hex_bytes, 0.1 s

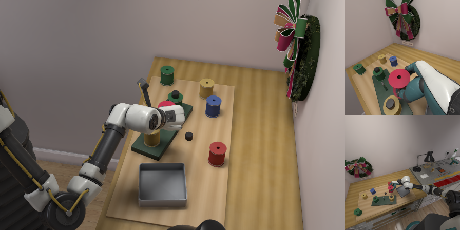R 13 881 964, -16 73 66, 97 0 24, 21, tips 15 28 124, 23 64 125, 7 64 125, -10 41 61, -22 40 55. Base. Camera 1945, 2 67 74, 100 -3 0

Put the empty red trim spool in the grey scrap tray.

7607EB7A27707FC896EF9800800800800800800800800800800800800800800800800800800
